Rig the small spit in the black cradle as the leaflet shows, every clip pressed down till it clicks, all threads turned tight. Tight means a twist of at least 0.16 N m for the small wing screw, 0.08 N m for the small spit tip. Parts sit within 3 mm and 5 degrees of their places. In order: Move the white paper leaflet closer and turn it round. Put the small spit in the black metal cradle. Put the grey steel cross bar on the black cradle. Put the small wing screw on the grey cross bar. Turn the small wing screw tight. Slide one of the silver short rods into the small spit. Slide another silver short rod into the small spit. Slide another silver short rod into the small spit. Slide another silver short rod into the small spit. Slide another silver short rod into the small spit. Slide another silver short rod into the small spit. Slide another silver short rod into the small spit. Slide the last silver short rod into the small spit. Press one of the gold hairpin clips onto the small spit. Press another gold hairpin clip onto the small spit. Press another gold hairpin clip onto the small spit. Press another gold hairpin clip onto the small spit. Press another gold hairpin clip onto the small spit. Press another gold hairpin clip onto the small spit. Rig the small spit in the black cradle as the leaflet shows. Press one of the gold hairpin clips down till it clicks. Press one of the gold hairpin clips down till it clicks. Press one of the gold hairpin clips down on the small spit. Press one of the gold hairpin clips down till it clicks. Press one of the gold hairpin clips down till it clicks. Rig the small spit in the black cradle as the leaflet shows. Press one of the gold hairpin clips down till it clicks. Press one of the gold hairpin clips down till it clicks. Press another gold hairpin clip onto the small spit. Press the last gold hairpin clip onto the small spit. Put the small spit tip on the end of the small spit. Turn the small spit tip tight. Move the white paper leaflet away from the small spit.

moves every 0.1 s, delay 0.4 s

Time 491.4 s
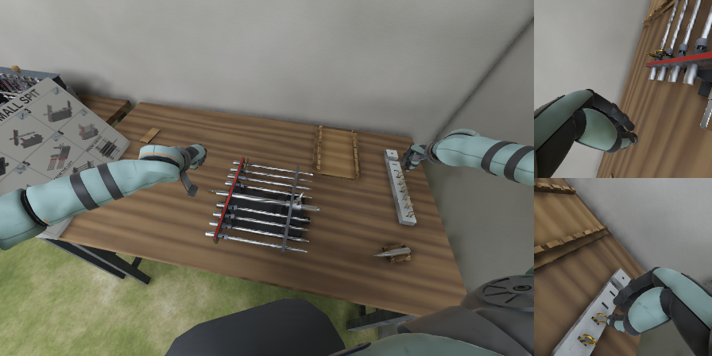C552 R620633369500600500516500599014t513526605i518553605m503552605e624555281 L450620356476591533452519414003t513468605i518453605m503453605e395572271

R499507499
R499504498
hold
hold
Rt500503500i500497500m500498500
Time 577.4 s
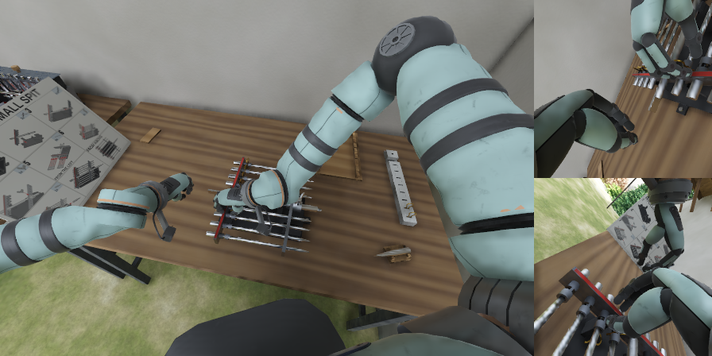C552 R477627320483598513405480523016t513525604i518554605m504553606e548529321 L448618328486593533453523415003t513468605i518453605m503453605e382573253

L496507497492501487500t500513500i500487500m500487500
L495511496487502482500t500517500i500483500m500483500
L494514494484502477500t500519499i500482500m500482500
L493515494483502474500t500519500i500481500m500482500
L494514495484502476500t500520500i500481500m500482500
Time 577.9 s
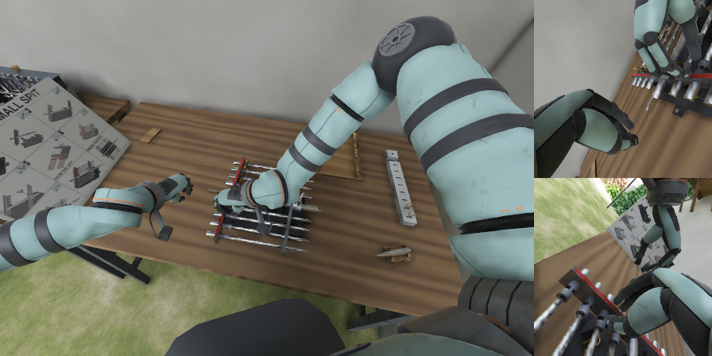C552 R477627320483598513405480523016t513525604i518554605m504553606e548529321 L448620327493596528455523414011t513472605i518449605m503449605e381573252

L494511496487501480500t500519499i500482499m500481500e499487505
L494511497488500481500t500514498i500488499m500486500e501513497
L494515496485501478500i500493499e506541488
L494517493483502474500
L495517493483502472500
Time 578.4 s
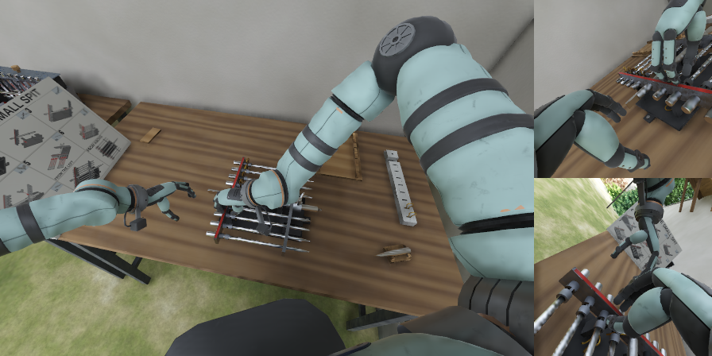C552 R477627320483598513405480523016t513525604i518554605m504553606e549529321 L446628324536593499459515410066t513500605i518421605m503422605e377565250

L496518494483502472500e527550497
L501516495485502477500e530545500
L506514495489501483500e528533503
L512510497493501489500e523523504
L517507499496501495500e519517504
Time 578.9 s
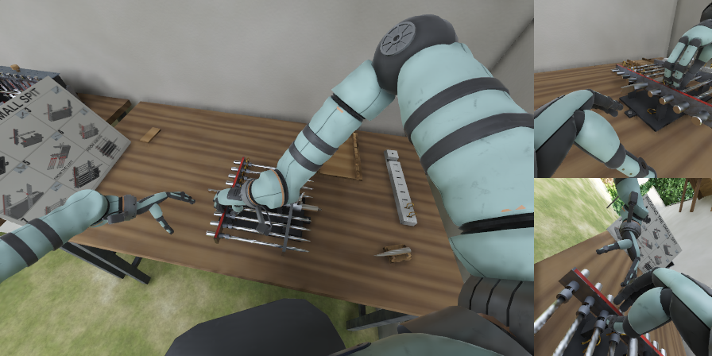C552 R477626320483598513405480523016t513525604i518554605m504553606e549529321 L443637321573563474462505408081t513510603i518411604m503411605e382583246

L518504500498500499500e515513502
L518502501e513510500
L517501501e513510501
L515501500e512510500
L514500500
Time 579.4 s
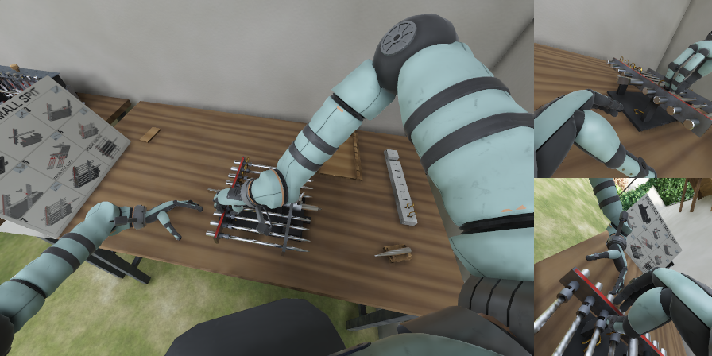C552 R477626320483598513405480523016t513525604i518554605m504553606e548529321 L448642319585539464461500408081t513510603i518411604m503411605e395600246

L514500501
L512500501
L510500500
L507499500
L505499499
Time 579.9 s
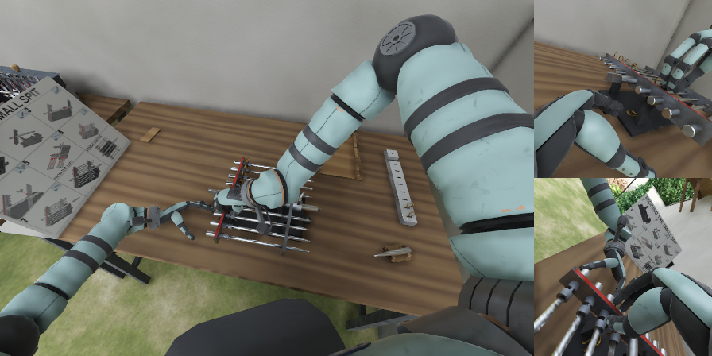C552 R477626320483598513405480523016t513525604i518554605m504553606e548529321 L457644320585539464461500408081t513510603i518411604m503411605e401605246

L503499499
hold
hold
hold
hold
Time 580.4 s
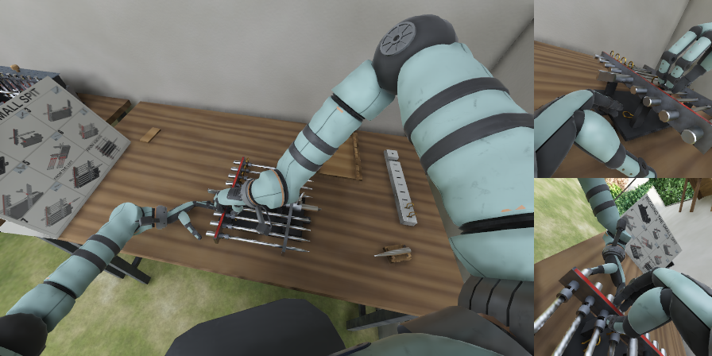C552 R477626320483598513405480523016t513525604i518554605m504553606e548529321 L461645320585539464461500408081t513510603i518411604m503411605e403606246

L501498499
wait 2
L504499499
L508499499
L512499499
L514499499
L514499500
L514499499
L512500499
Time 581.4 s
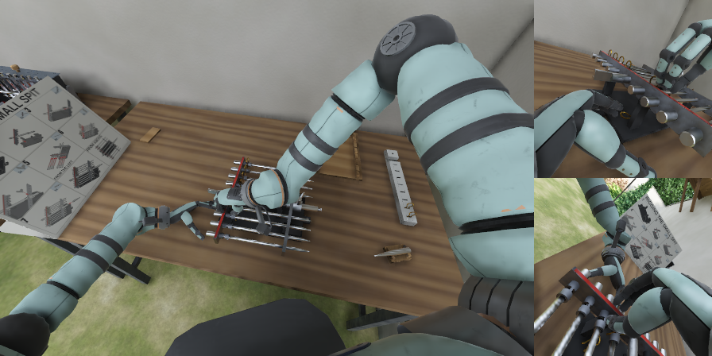C552 R477626320483598513405480523016t513525604i518554605m504553606e548529321 L463645320585539464461500408081t513510603i518411604m503411605e404607247

L509501499
L506501499
L503502499
L501502499
L501501499
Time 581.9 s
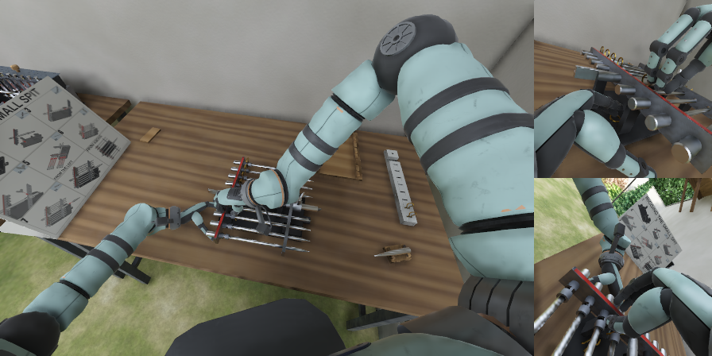C552 R477626320483598513405480523016t513525604i518554605m504553606e548529321 L470645321585539464461500408081t513510603i518411604m503411605e406608247

hold
hold
L500500499
Lm498499500
hold
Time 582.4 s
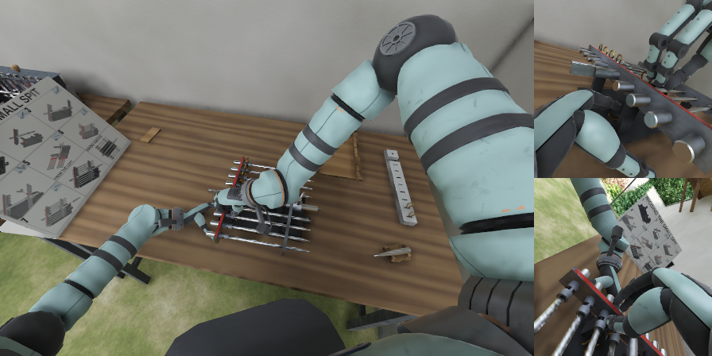C552 R477626320483598513405480523016t513525604i518554605m504553606e548529321 L471647321585539464461500408081t513510603i518411604m505411605e408609248

L499499499m497499500
L497499499
L495499499m496500500
L493499499
L492499499
L492500499
L492500500m497501500
L492500500m497502500
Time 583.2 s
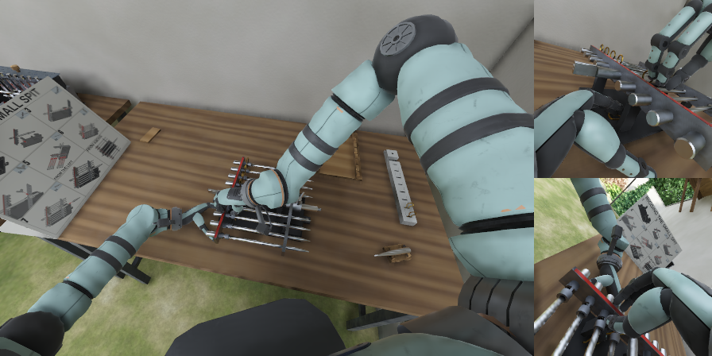C552 R477626320483598513405480523016t513525604i518554605m504553606e548529321 L470647321585539464461501408081t513510603i518411604m504409605e407609248

L493499499
L495499499m496502500
hold
hold
hold
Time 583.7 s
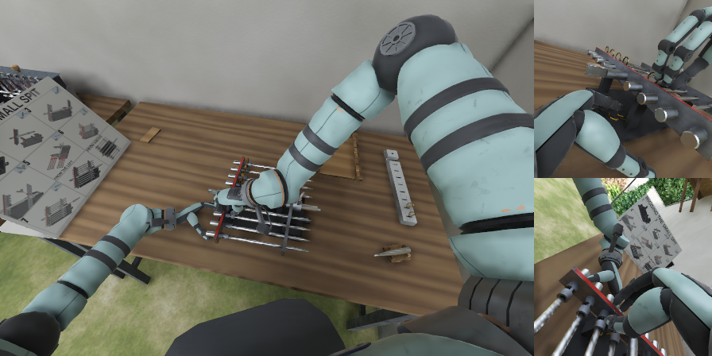C552 R477626320483598513405480523016t513525604i518554605m504553606e548529321 L465647321585539464461501408081t513510603i518411604m504409605e406608248

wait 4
Lm498502501
hold
hold
L499500499
L498500498
L497500498m497501500
L495500499
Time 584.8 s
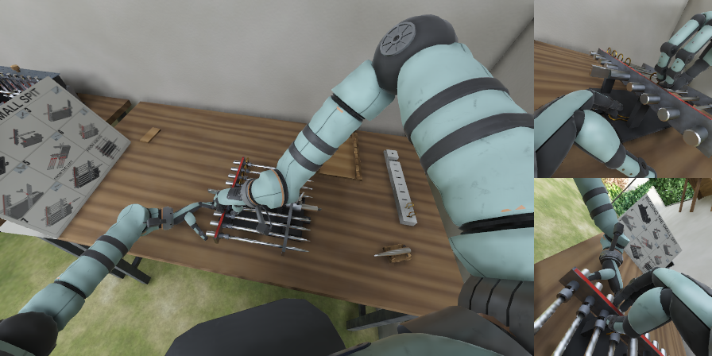C552 R477626320483598513405480523016t513525604i518554605m504553606e548529321 L464646321585539464461501408081t513510603i518411604m503410605e406608247

L495501499
L495502498
L495502498
L495503498m496502500
L496503498
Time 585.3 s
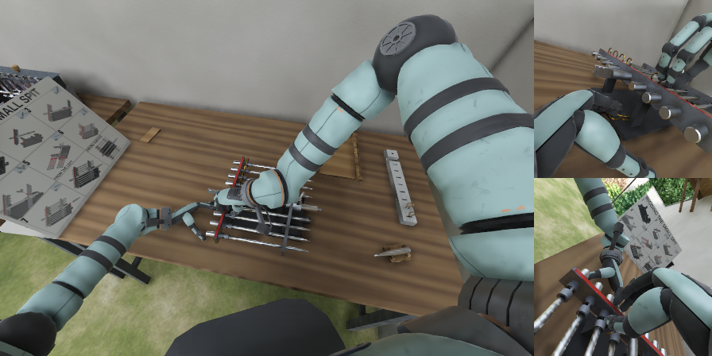C552 R477626320483598513405480523016t513525604i518554605m504553606e548529321 L462646321585539464461501408081t513510603i518411604m504410605e405608247

L496504497
L495504497m494504500
L494503497
R500499500 L494503497m493505501
L496501497m495504501
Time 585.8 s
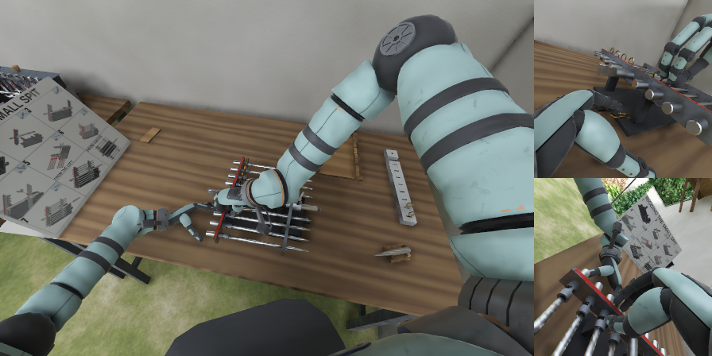C552 R477626320483598513405480523016t513525604i518554605m504553606e548529321 L460647320585539464461502408081t513510603i518411604m506409605e405608247

L497499497m499501501
hold
L499499498m500501500
hold
Lm500501500
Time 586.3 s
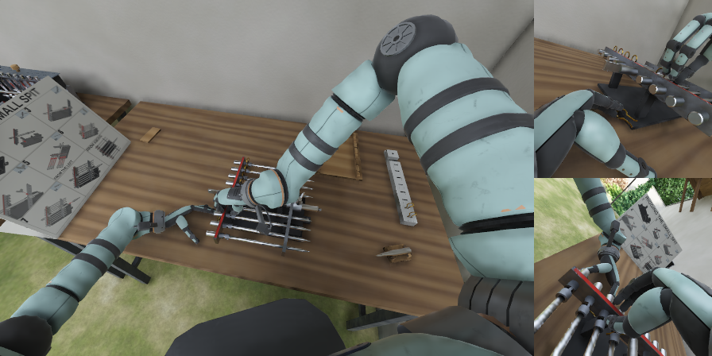C552 R477626320483598513405480523016t513525604i518554605m504553606e549529321 L458648319585539464461501408081t513510603i518411604m501411605e405608246

Lm500501501
L501499499500500500500m500501501
hold
Lm501500500
hold
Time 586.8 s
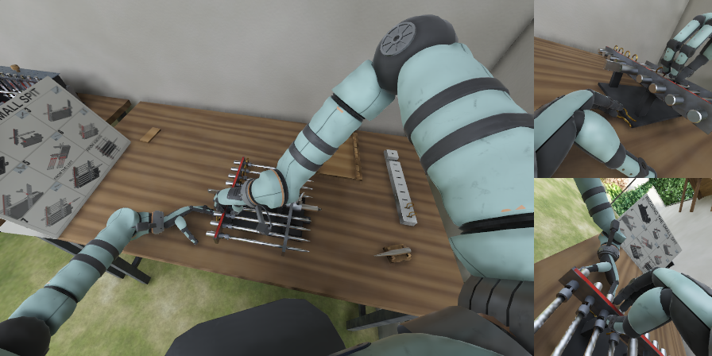C552 R477626320483598513405480523016t513525604i518554605m504553606e549529321 L457649319585539464461500408081t513510603i518411604m502411605e404608246

L501497499
L501495499501500502500
L503494499502500504500m500499499
L505493498502500505500
L506493498502499505500m500499500
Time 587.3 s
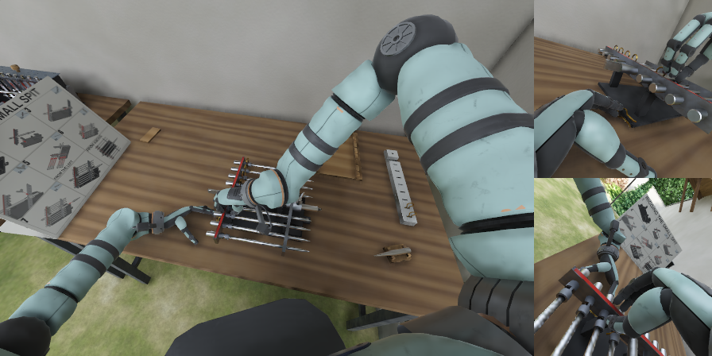C552 R477626320483598513405480523016t513525604i518554605m504553606e548529321 L457649319585539464461500408081t513510603i518411604m503411606e404608245

L507496498502499505500
L507499497502499504500
L504501498
L502503498500500501500
L502503498
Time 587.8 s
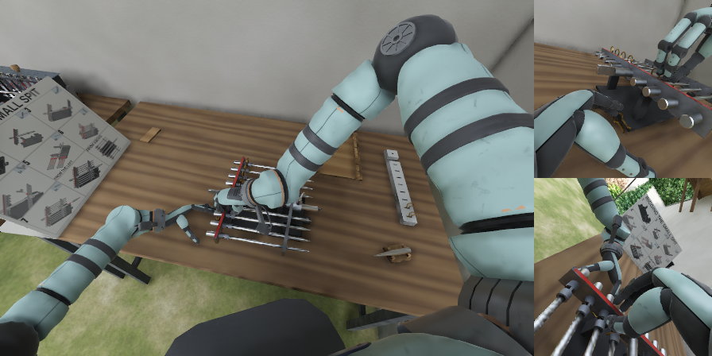C552 R477626320483598513405480523016t513525604i518554605m504553606e548529321 L459647318582547466462500408081t513510603i518411604m503410605e401607244

L503503499
Lm497501500
L503502498
hold
Lm496501501
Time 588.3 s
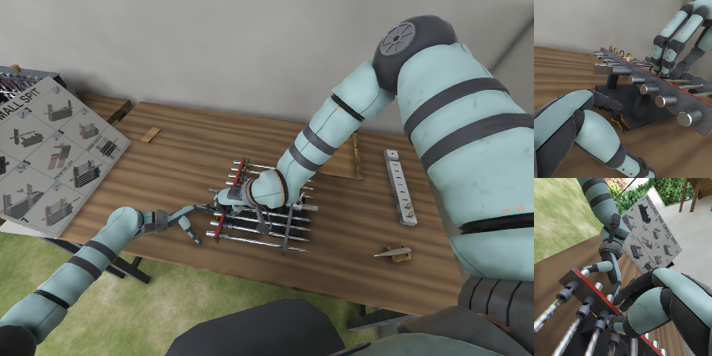C552 R477626321483598513405480523016t513525604i518554605m504553606e549529321 L460647319581550468463501407081t513510603i518411604m506410605e401607243

hold
Lm495501501
hold
Lm494501501
hold
Lm494501501
Lm493501501
hold
Lm493501501
Lm493501501
Lm493501501
hold
L502502498m492501500
L501502498
L500502498
L500502498
L500502498m496502501
L500500499m500501501
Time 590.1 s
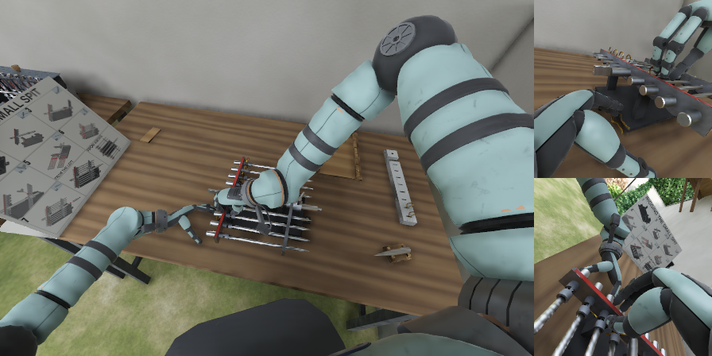C551 R477626321483598513405480523016t513525604i518554605m504553606e549529321 L460647319581550469463502407081t513510603i518411604m504410606e401607243

L499501498
L498501499500500502500m501501500
L497501499501500503500m501501500
L496500499501500503500e495495502
L496499499500500504500m501501500
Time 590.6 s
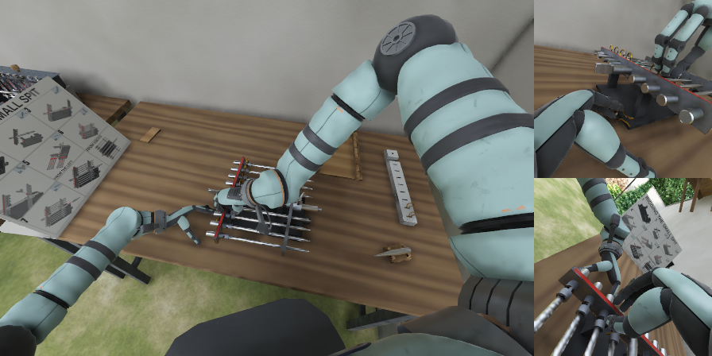C552 R477626320483598513405480523016t513525604i518554605m504553606e548529321 L459648318581550468462501407081t513510603i518411604m498411606e401607242

L497499500500500503500m501501500
L499499500501500502500m501501500
hold
Lm501500500
hold
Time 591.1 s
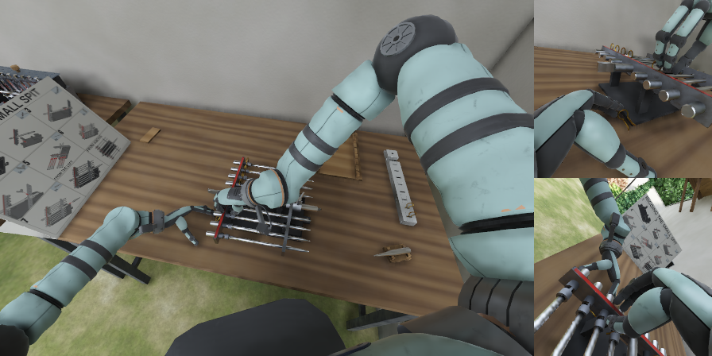C552 R477626320483598513405480523016t513525604i518554605m504553606e548529321 L457648318578554469462501407081t513510603i518411604m502410606e398605243

hold
L501498501499499500500
L502498502499497499500
L504498504500496498500
L505498506500495498500
L506498505499495498500
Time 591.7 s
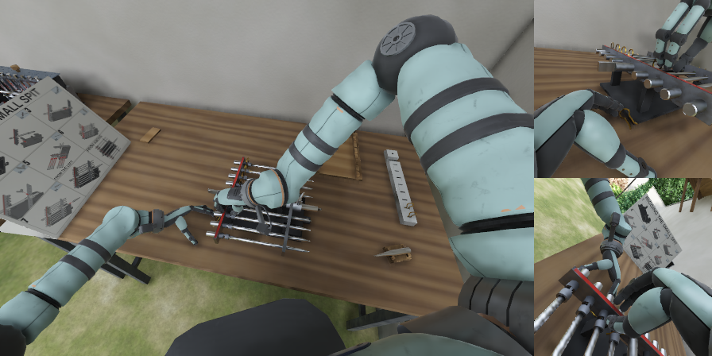C552 R477626320483598513405480523016t513525604i518554605m504553606e548529321 L457649318577556469462500407081t513510603i518411604m503411606e398605243

L507498502499495498500
L507498500500495499500
L507499499500495499500
L507499498
L506499497
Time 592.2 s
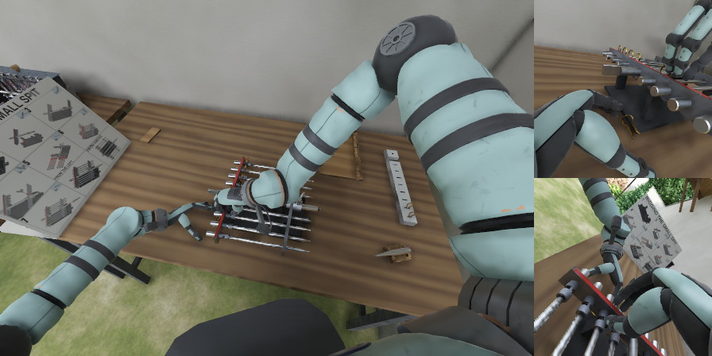C552 R477626320483598513405480523016t513525604i518554605m504553606e548529321 L459648321581552475470500405081t513510603i518411604m503411606e400606242

L503499496
L501498495
L501498494
L501499494
L501499494
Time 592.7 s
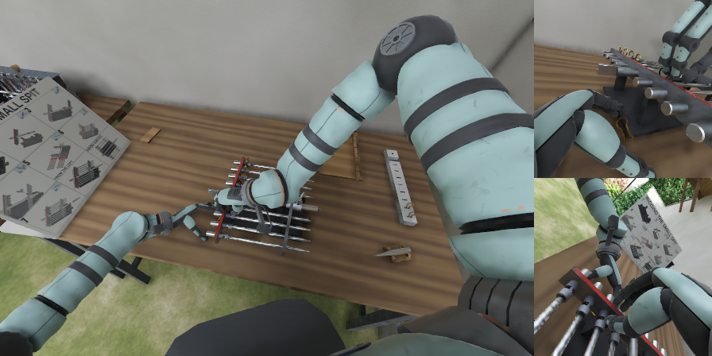C552 R477626320483598513405480523016t513525604i518554605m504553606e548529321 L462648321583551479476500403081t513510603i518411604m503411605e400607240

L500499493m500501500
L500499493m500502500
L500499493
L500499493
L500498493
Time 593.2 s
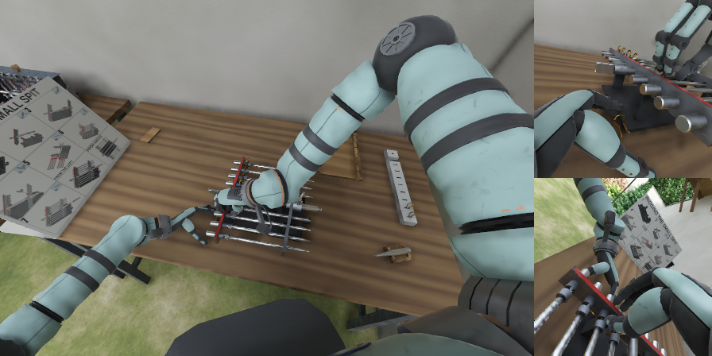C552 R477627320483598513405480523016t513525604i518554605m504553606e549529321 L462648318583551479476501403081t513510603i518411604m503409605e399608238

L500498492
L500499492
L500499493m500502501
L500499493
L500499493
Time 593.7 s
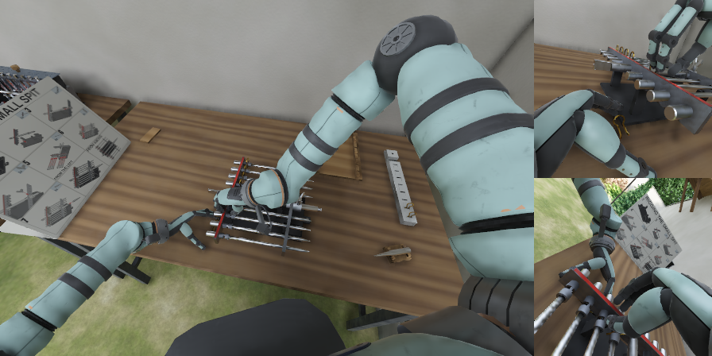C552 R477627320483598513405480523016t513525604i518554605m504553606e549529321 L462648315583551479476500403081t513510603i518411604m503410605e398608235

L501499493
L501499494
L501499495
hold
Lm500503500
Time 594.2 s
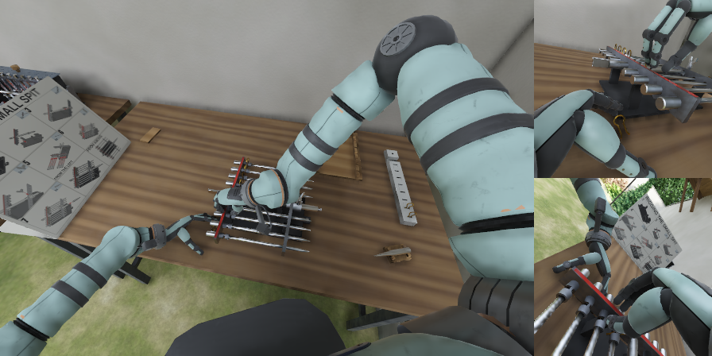C552 R477627320483598513405480523016t513525604i518554605m504553606e549529321 L461648311583551479476501403081t513510603i518411604m503410605e396608231

hold
Lm500504500
Lm500503501
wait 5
Lm500502501
hold
Lm500501501
hold
L502498498
L502496497500500501500
L502494496500499501500m501501500
L501494494500498502500
L500494491500498503500m500499499
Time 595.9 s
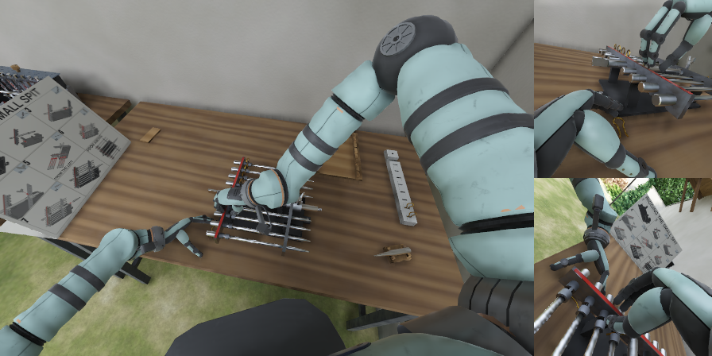C552 R477627320483598513405480523016t513525604i518554605m504553606e549529321 L461648310583551480476501403081t513510603i518411604m503411606e396608230

L500496488501498503500
L501498486501497502500
L501499486500497502500
L501500489
L501501494501500501500
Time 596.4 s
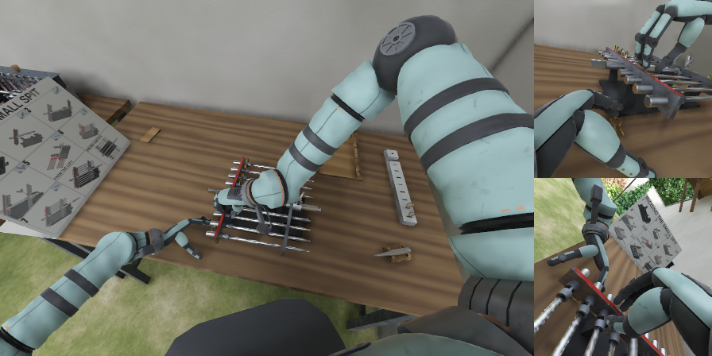C552 R477627320483598513405480523016t513525604i518554605m504553606e548529321 L460646308582554482478500402081t513510603i518411604m504411606e392606227

L501503498
L501504499500500500500
L500503500
L498501500500501500500
L497500500500503501500
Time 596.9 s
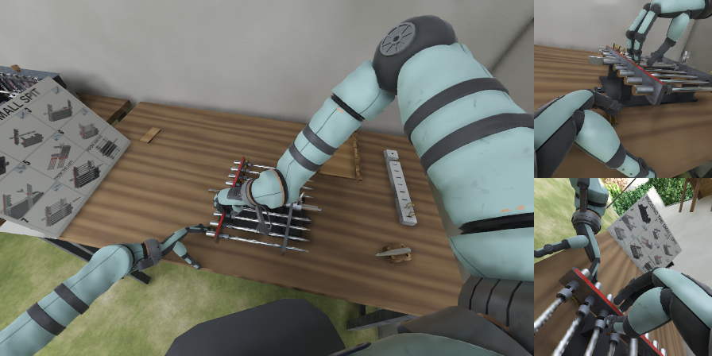C552 R477627321483598513405480523016t513525604i518554605m504553606e549529321 L461647302581557485482500402081t513510603i518411604m503411605e390604222

L496500501500504501500
L495499502500503501500m498500500
L495499501500503501500
L495500501500504501500m497500500
L494500502500505501500
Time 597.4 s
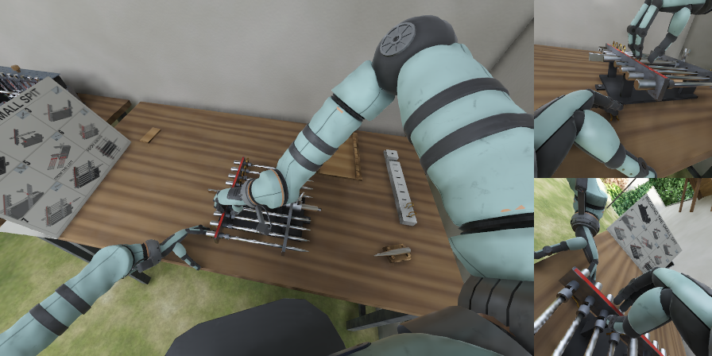C552 R477626321483598513405480523016t513525604i518554605m504553606e548529321 L460649302580557484480501402081t513510603i518411604m505410605e391605222

L493499502499505502500
L492499503499506502500m496501501
L491500503500507502500
L491500503501508502500
L491500503500508502500
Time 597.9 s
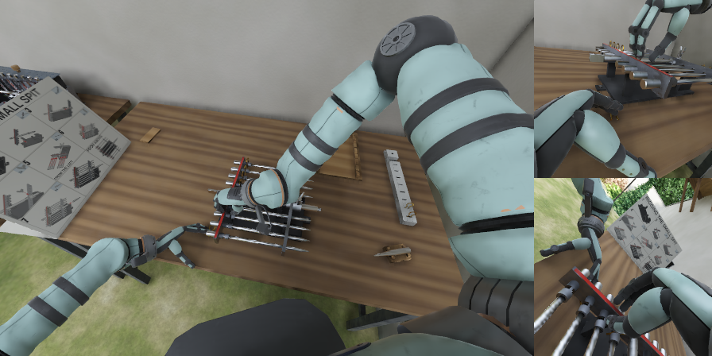C552 R477627321483598513405480523016t513525604i518554605m504553606e548529321 L456649303578558478472501404081t513510603i518411604m505410605e391605225

L491500503499507502500m496502500
L491500502500507502500m496503500
L492500502500508502500
L492500503500508502500
L492500503500508503500m496503501
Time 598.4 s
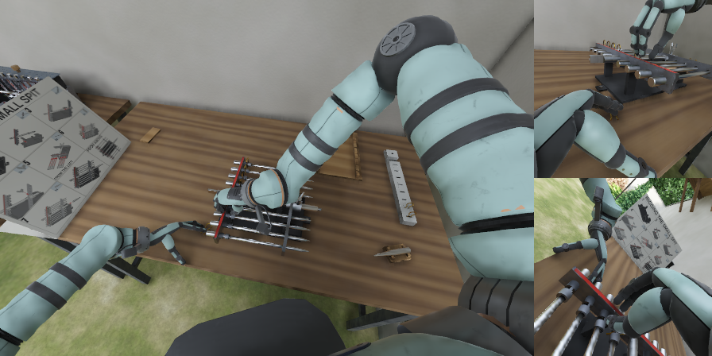C552 R477627321483598513405480523016t513525604i518554605m504553606e548529321 L451649305573561469460502409081t513510603i518411604m504409605e390603231

L493500502499507503500
L494500501499505502500m496503501
L496501500
L499501499499501501500m496504501
hold
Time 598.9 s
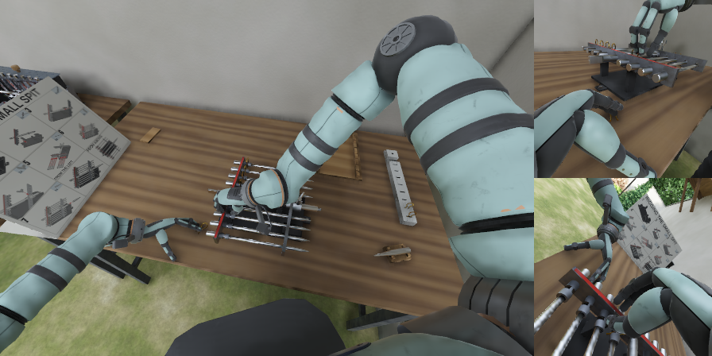C552 R477627321483598513405480523016t513525604i518554605m504553606e548529321 L446648307566563460447502415081t513510603i518411604m504410605e391601237

hold
L498500499499501502500
L496500500500503502500
L493500500501505503500m496505500
L491499500501506503500
